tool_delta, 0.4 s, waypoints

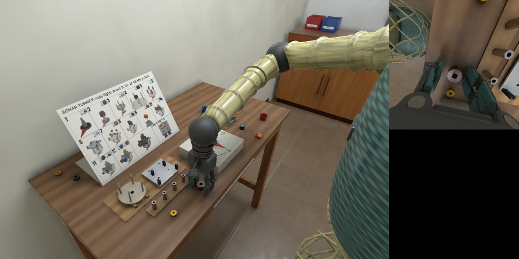R 23 624 525, -1 100 0, -79 0 61, 52. Base. Camera 648, 0 59 81, 100 0 0

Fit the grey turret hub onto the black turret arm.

R500501499500500500448 B500500500
